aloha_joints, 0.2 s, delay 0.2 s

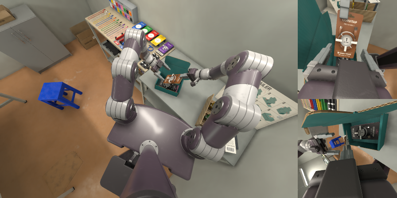R joints 1 39 27 88 74 47 -62, 503 -38 240, 14 70 -70, 2 -71 -70, 0. L joints 11 58 15 81 -117 -65 19, 493 88 212, -3 -83 -55, -98 13 -13, 94. Torso joints 906. Base. Camera -4 23 895, 33 14 -93, 39 -92 0
[0.191, 1.011, 0.270, 1.409, -2.041, -1.143, 0.327, 1.00, 0.013, 0.681, 0.464, 1.538, 1.298, 0.814, -1.089, 0.00, 0.906, 0.000, 0.000, 0.000]

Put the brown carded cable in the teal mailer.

[0.191, 1.011, 0.270, 1.409, -2.041, -1.143, 0.327, 1.00, 0.014, 0.681, 0.471, 1.540, 1.321, 0.820, -1.095, 0.00, 0.906, 0.000, 0.000, 0.000]
